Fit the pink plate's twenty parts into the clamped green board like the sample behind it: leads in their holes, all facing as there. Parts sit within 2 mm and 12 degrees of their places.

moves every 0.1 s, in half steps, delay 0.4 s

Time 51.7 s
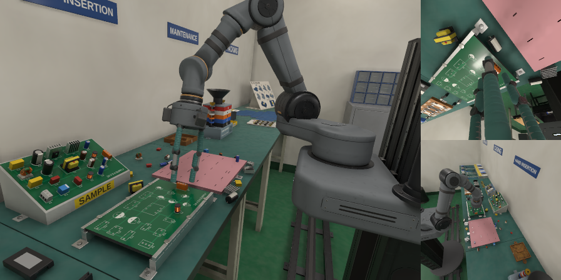C516 R481571402490596472538529588052e531460426

R496500506496500502500
hold
hold
R500514494
R497528488
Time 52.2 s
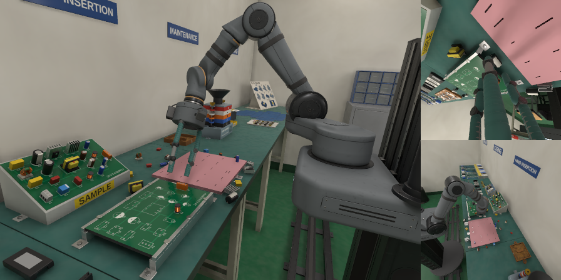C516 R477572413482588456535547581052e531465440

R495532484
R493528486
R498518490
R498508496
hold
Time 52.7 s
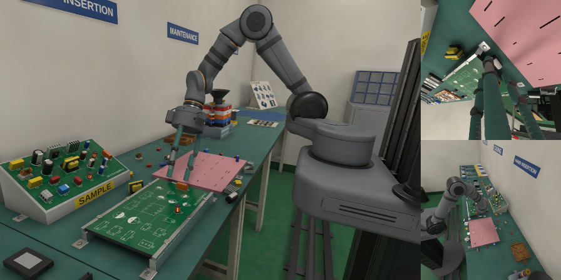C516 R476576412483588456535547581052e529466440

hold
R500500500500500500486
hold
hold
hold
hold
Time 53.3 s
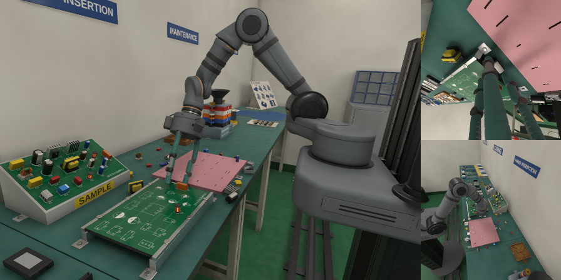C516 R476579410482588456535547581052e526469439

hold
hold
R500500500500500500507
hold
hold
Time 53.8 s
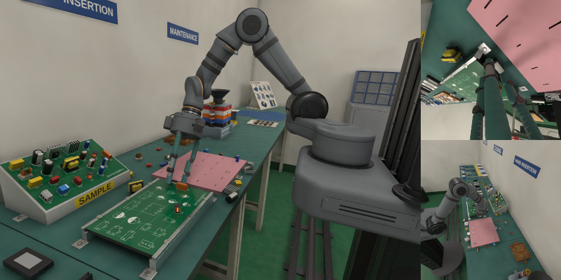C516 R476579410483588456535547581042e526469439

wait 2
R502490506
R507480512
R513470519
R519468529
R535478558
R548494582
R544510572500500500500
R530520545
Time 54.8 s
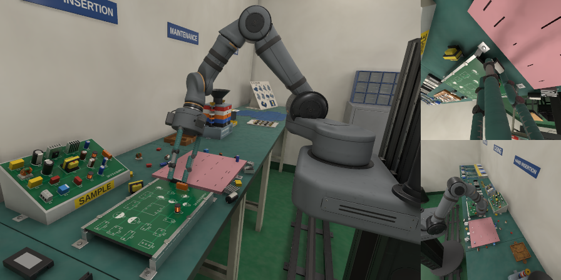C516 R477575412482588456535547581042e530466440

R513518519
R502512506
hold
hold
hold
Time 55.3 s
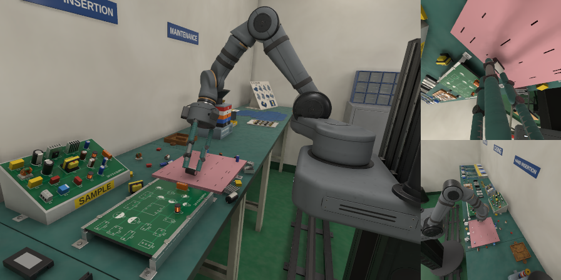C516 R487575428482588456535548581042e537465449

R500500500500500500510
R500500500500500500506
hold
hold
R500498500
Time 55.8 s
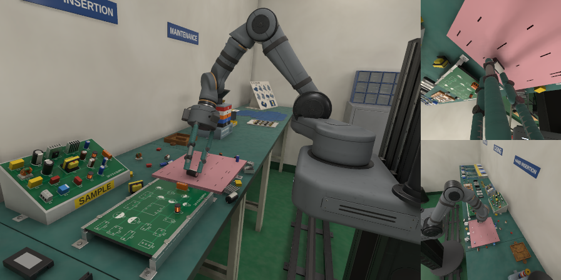C516 R487576429482588457535547581042e537466449

R500492500
R500486500502498502500
R500480498510482506500
R500480496518462509500
R498482496527448513500
R498488496529442513489
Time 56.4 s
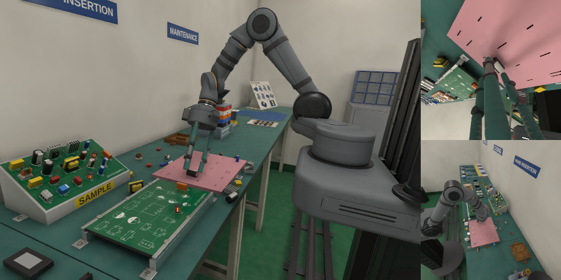C516 R487575429482588457535547581048e537465449

R498492496529438511500
R498492496528436509500
R498492496528436507500
R498494494528436505500
R498494494526434501500
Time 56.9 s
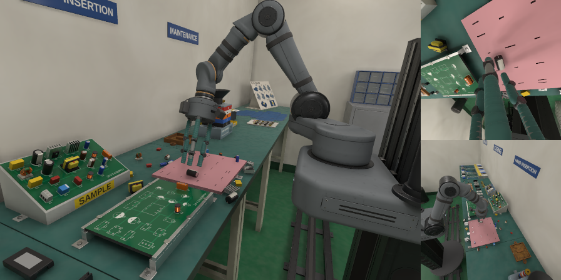C516 R487571429487594467499533594046e539462443

R498494496524434499500
R498494496522434495500
R500494496520440493500
R500496498514462495500
hold
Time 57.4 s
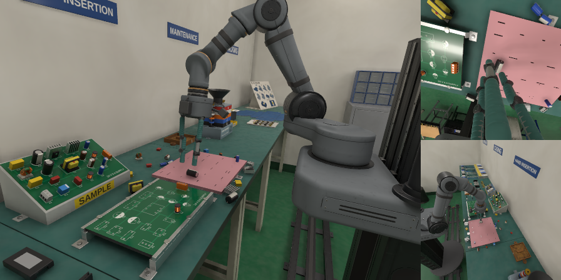C516 R486569428495599487441508580037e537460435

hold
hold
R510514504500500500500
R522528507500498500500
R530538509500496500500
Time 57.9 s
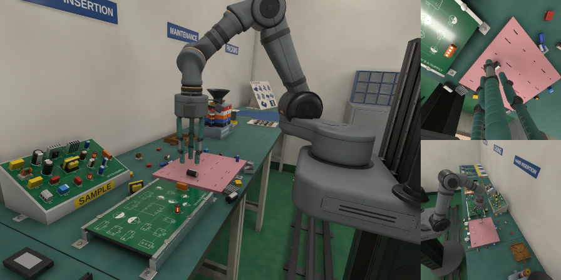C516 R486567427501600501413501549037e534459430

R528542509
R518540505
R506536502
R500522500
R502510500
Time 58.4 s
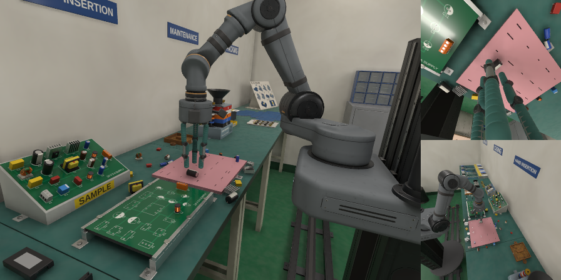C516 R490573429501600501412501548037e534460431

R502502500
hold
hold
R498500500500500500486
hold
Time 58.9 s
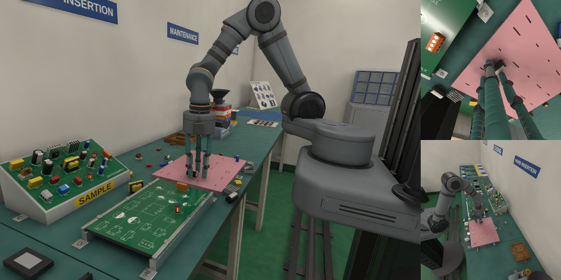C516 R492580429501600501412501548037e531462431

R500500500
hold
hold
hold
hold
R500500500500500500507
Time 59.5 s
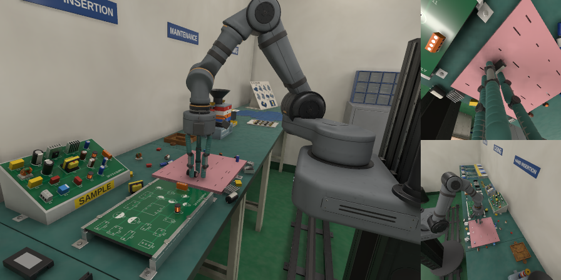C516 R492580429501600501412501548027e531462431

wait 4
R500494500
R500484500
R500466500
R502452494498498498500
R508448466493498486500
R515454433489496475500
R520474409486496465500
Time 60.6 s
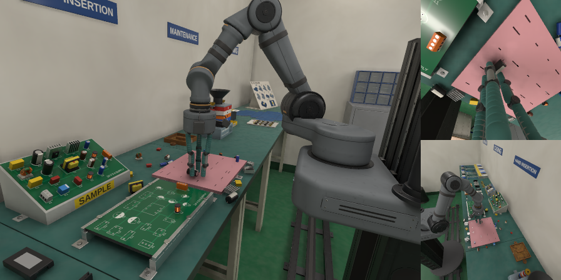C516 R492579429501600501412501548026e532462431

R523492395482496459500
R525500389480494457500e418540460
R525500389478494457500
R527500391478496459500
R525500391478496459500
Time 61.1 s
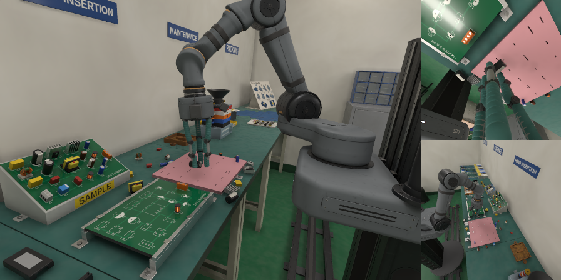C516 R496567417517598494413518545026e531460427

R521504395478496461500
R515510405480498465500
R503526442487500477500
R491538478491500488500
R486526501
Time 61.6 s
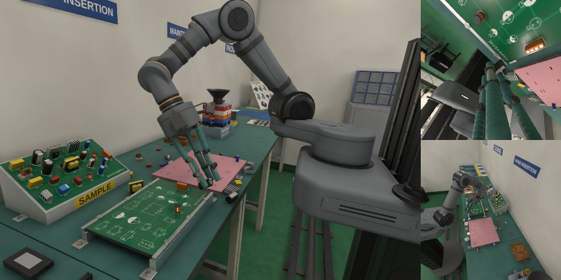C516 R503566387554581479426558534026e509471414

R488508505500502502500
R490496504507500512500
R492492504509500522500
R492492504511500529500
R490492506514500533500
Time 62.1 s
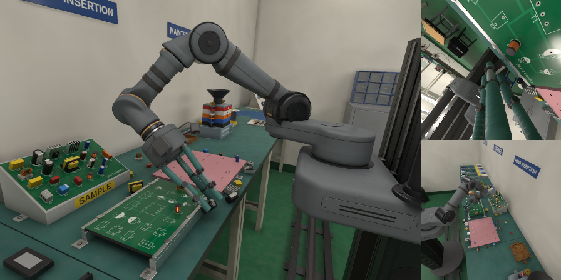C516 R503573374570566472439575526026e495485406

R490494504516500535500
R492496502518500537500
R496500502518500539500
R496500502518500541500
R496502504520500541500
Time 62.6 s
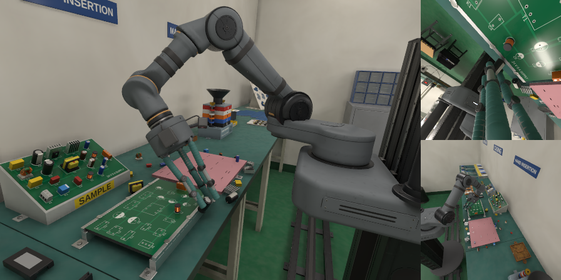C516 R501571375554581478426559532026e505475406

R498502502518500539500
R498502500511500525500
R498500500
hold
hold
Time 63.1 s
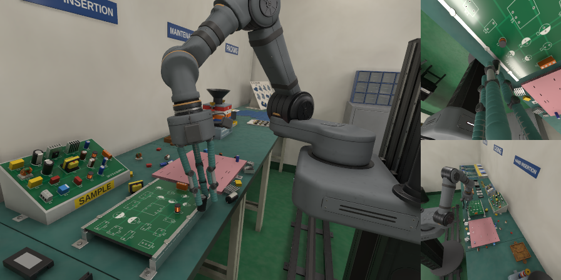C516 R500571376520598493410521539026e525462405

hold
R502498500
R504492498
R504476498
R496464496500496500500
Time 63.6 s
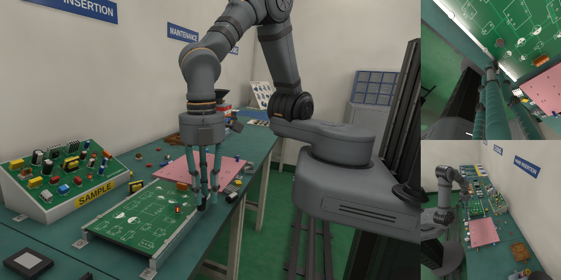C516 R500571376509600498409510539026e530460405

R469460489500486498500
R439464481500474496500
R417480474500464496500
R404496471500458498500
R398502469500456498500
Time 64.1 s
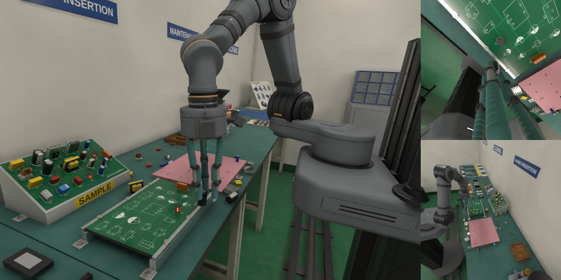C516 R500567375509600498408509538026e532459406

R400504471500458498500
R413514474500462498500
R431528479498470500500
R459536488498482500500
R484538495
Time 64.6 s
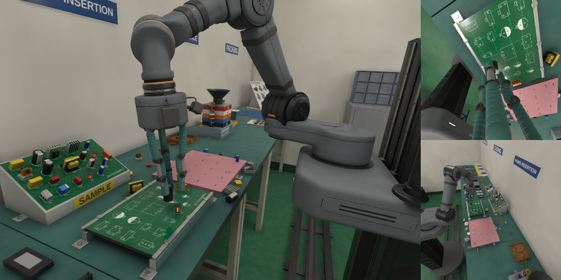C516 R478561368513599500401513506026e515465396

R496524498
R500508500500500502500
hold
hold
R500502500
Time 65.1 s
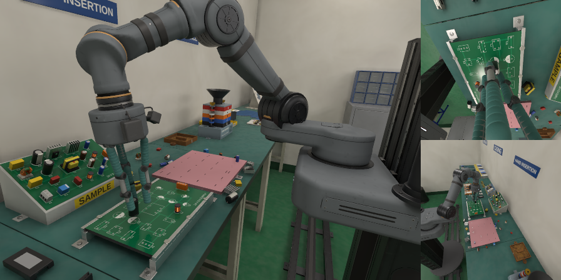C516 R463569363516599503403516484026e501476388

hold
R500504500
R500504500
R500506500
hold
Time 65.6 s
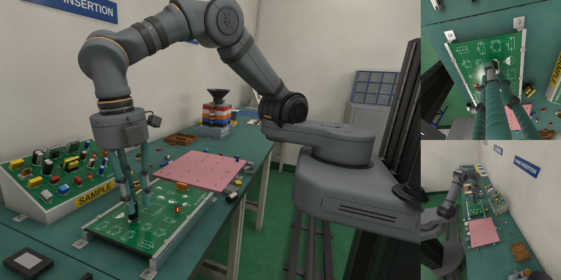C516 R463570363515599503402515484026e501476388

R500502500
hold
hold
R500502500
R500504500500500500510e500508504
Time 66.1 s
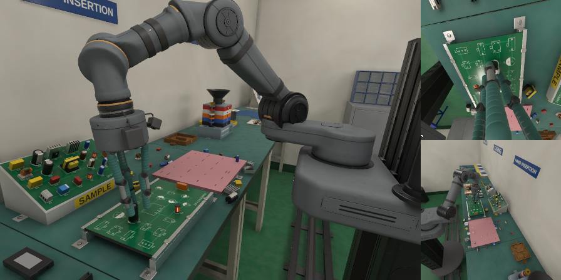C516 R463571363515599503402515484026e501477388

R500504500500500500506
R500502500
hold
R500498498
R500488500
R502480502500500500509
R513478511
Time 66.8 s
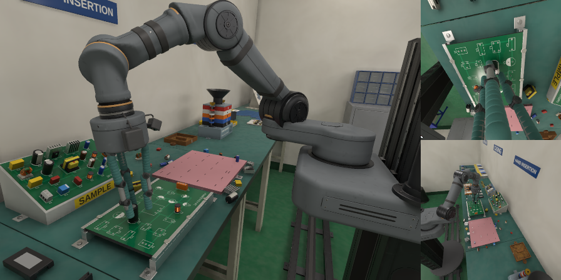C516 R463572363515599503402515484032e500478388

R529482527500500502500
R554492549500502504500
R573504567500504504500
R584510576498504504500
R586510578498502504500
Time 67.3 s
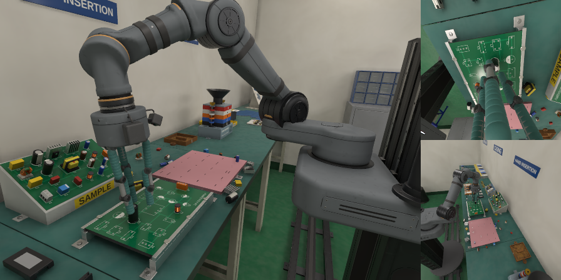C516 R464568364515599503402515484039e502476389

R588510580500502504500
R588510578500502502500
R588512578500502502500
R586512580500504504500
R588510578500504504500
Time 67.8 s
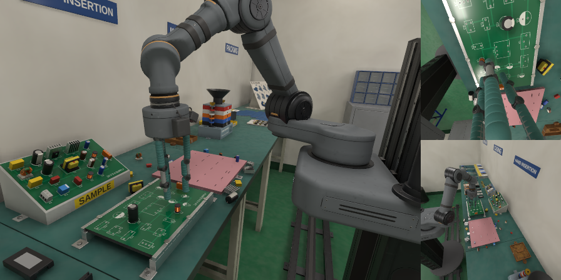C516 R483569382509600502401510486041e520465405

R588510578500502502500
R586512578500502502500e576486546
R584512578500502502500
R573508567502504502500
R557506551502502502500e565504521
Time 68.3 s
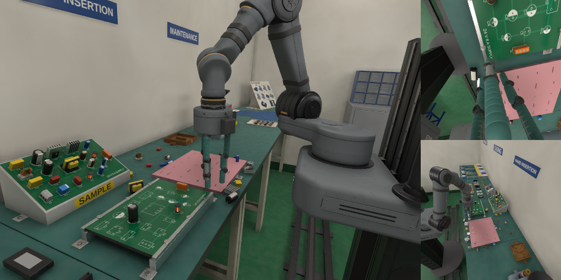C516 R506572403504600501401504488041e542457420

R529504527
R514502509
hold
hold
hold
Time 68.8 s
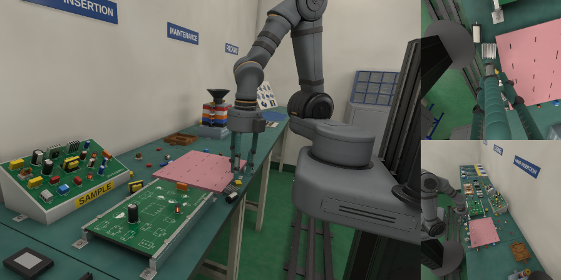C516 R526575422501600501400501490041e561454430

hold
R506516510500502500500
R515530519e498514500
R515538519e494522498
R511536512e486518499
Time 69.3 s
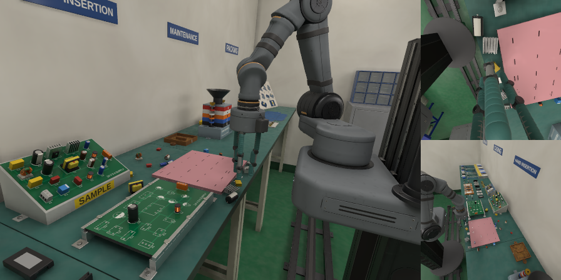C516 R528575423501600501400501490041e563455431

R504524506e486510501
R500512502e496508498
hold
hold
hold
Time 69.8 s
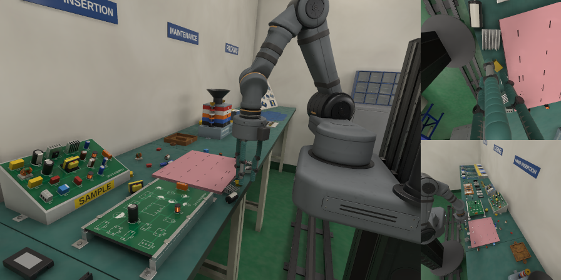C516 R530582427501600501400501491041e560458430

R500500500500500500487
hold
R500500500
hold
hold
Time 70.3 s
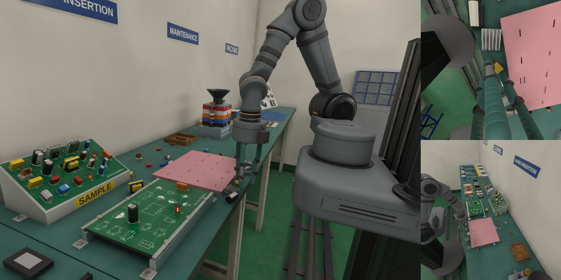C516 R530584427501600501400501491041e560459430

hold
hold
R500502500500500500507
hold
hold
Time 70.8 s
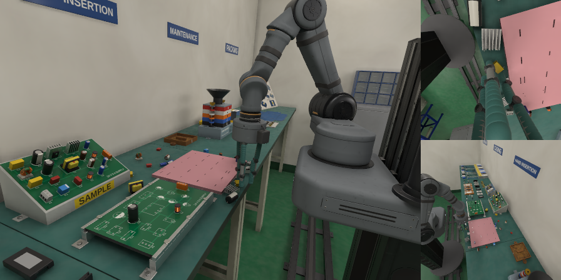C516 R530584427501600501400501491031e560459430

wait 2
R500494500
R500484500
R500468498
R496456492498502496500
R480456467493510484500
R463466436489518473500
R452482414488522463500
R448494408488524459500
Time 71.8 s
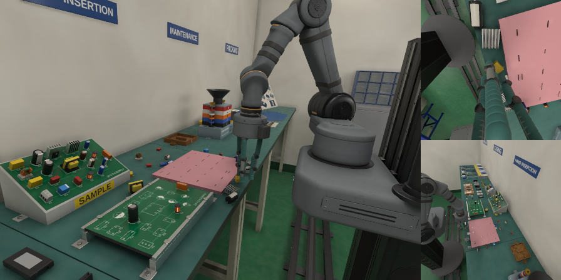C516 R530579426501600501400501491031e563458431

R447498406488524459500
R447498406490524458500
R449498406492522458500
R449500406492522458500
R447500406494522456500
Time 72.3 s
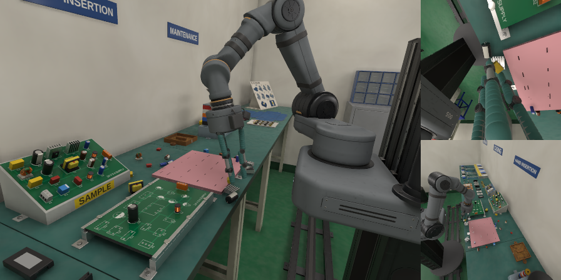C516 R520572408530595490405530508031e544461427

R448500412496520458500
R457510432498514468500
R468518459499510480500
R481514485498506490500
R488504499500502500500
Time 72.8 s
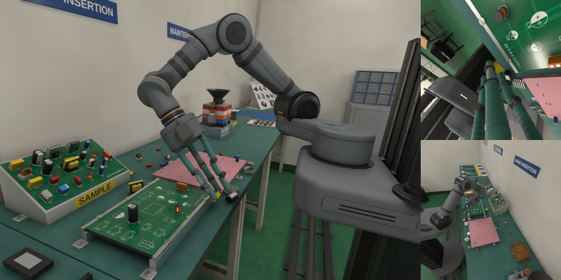C516 R506571383561576476428565523031e510478415

R490498502504500510500e518492503
R494496502509500520500
R494498504511500529500
R492498504514500533500
R492500504516500535500
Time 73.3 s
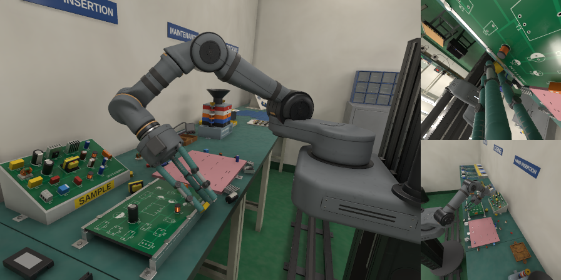C516 R500573376568568473438574527031e495489409

R492502502518500539500
R494502504518500541500
R496504504518500543500
R496504504520500543500
R496504502520500541500
